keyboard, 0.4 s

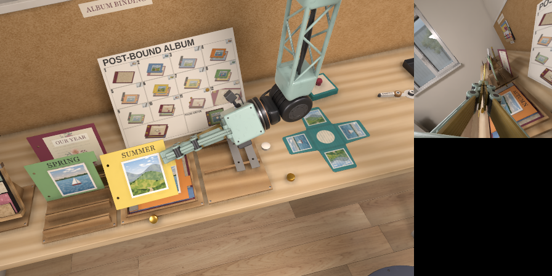R -164 631 492, -94 19 -29, -10 65 76, 1. Base. Camera 778, -8 76 65, 99 11 0

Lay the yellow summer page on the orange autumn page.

> d6 f31 w33 k27 e3 l10 x1
